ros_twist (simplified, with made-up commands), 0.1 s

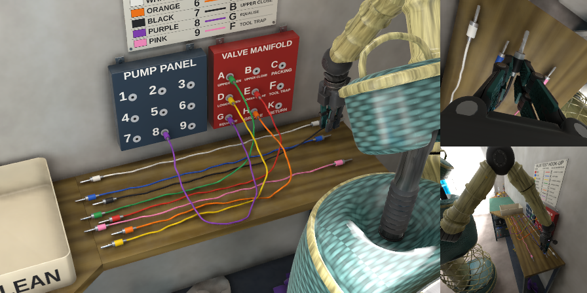R 694 -455 891, 0 -5 -100, -100 -3 0, 14. Base. Camera -369 601 2007, 65 -40 -64, -52 -86 1

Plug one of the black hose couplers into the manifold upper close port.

twist: {linear: {x: 0.015, y: 0.042, z: 0.130}, angular: {x: 0.01, y: -0.02, z: 0.69}}
gripper: {position: 0.007}
cmd_vel: {linear: {x: 0.000, y: 0.000}, angular: {z: 0.00}}
